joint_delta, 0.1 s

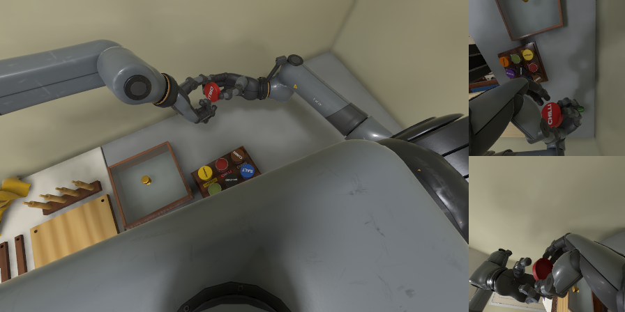R joints 0 41 -12 100 139 -62 19, 453 -113 310, -37 86 34, 85 46 -24, 45, tips 17 15 124, 26 77 124, 6 76 125, -13 42 56. L joints 77 53 -85 111 -88 40 13, 442 -92 319, 37 -86 -34, 39 -19 90, 60, tips 17 -8 123, 27 -85 125, 6 -85 124, -13 -41 67. Torso joints 880. Base. Head -23 69. Camera 101 -22 748, 33 -14 -93, -39 -92 0

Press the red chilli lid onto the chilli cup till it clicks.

R500500500500500500500486t501513498i500494499m500494498r500500500 L501485499487497500504490t500494500i500505500m500505500r500500500 B500500500
